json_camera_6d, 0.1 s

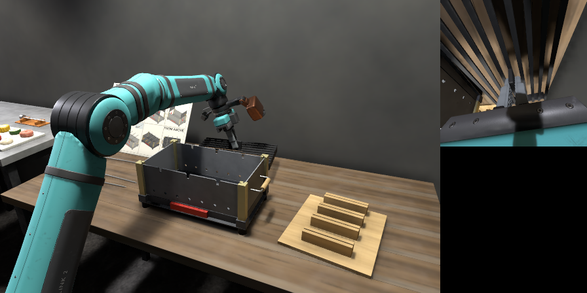R 56 -8 1145, 37 89 25, 32 -37 87, 8. Base. Camera 546, -2 -92 -39
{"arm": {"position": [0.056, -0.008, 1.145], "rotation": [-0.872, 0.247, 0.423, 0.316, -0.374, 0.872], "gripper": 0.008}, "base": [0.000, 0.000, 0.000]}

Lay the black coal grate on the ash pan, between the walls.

{"arm": {"position": [0.044, -0.056, 1.101], "rotation": [-0.867, 0.238, 0.439, 0.333, -0.379, 0.863], "gripper": 0.000}, "base": [0.000, 0.000, 0.000]}
